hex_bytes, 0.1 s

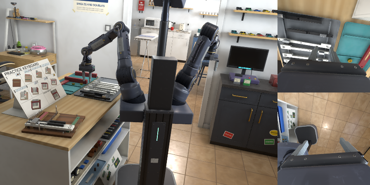R 564 436 1766, 0 100 0, 100 0 6, 110. L -357 588 1748, 0 100 -1, -98 0 22, 38. Base. Camera 1544, 3 35 93, 100 -8 0

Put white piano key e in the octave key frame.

8008008008008008000006A87EC8007FE7FB81BA6F800800800
